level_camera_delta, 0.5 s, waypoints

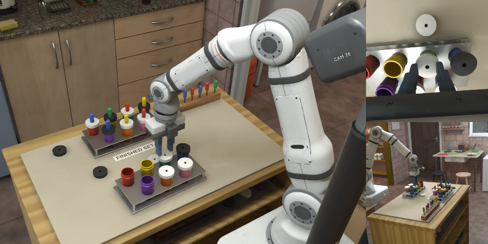R -20 801 909, -1 100 0, 82 0 57, 30. Base. Camera 1815, 3 61 79, 100 -5 0

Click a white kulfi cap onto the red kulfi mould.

R472516547500500500528 B500500500
